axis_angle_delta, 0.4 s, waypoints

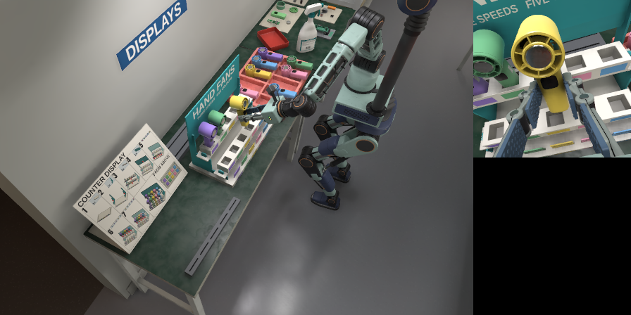R 389 499 209, 81 -3 -59, -3 -100 0, 34. Base. Camera -24 1387 1266, 27 -52 -81, -89 -45 0

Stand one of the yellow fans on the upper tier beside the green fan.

position: 4.9 1.7 1.3; rotation: 0.00 -1.00 0.01 14.9; gripper: 2.4
base: 0.0 0.0 0.0
